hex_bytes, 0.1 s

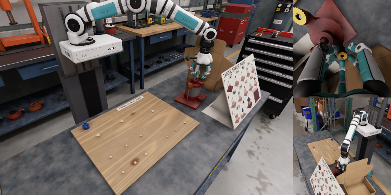R 334 460 878, 0 100 0, 70 0 71, 34, tips 0 -25 147, 24 -7 147, 15 20 146, -14 20 147, -23 -8 146. Base. Camera 609, 1 59 81, 100 -1 0

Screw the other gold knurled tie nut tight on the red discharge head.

7F48037F880080357DC82800800800800800800800800800800800800800800800800800800
